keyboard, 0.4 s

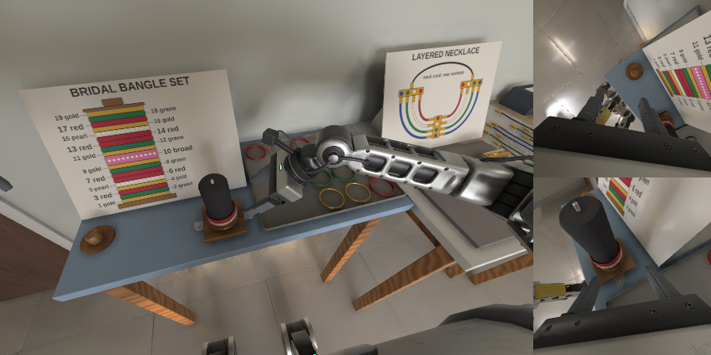R -30 377 284, -71 71 3, 4 0 100, 79. L -410 225 162, 0 100 0, 56 0 83, 60. Base. Head -11 48. Camera 452, 0 75 67, 100 0 0

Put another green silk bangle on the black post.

R> d73 r2 w42 e8
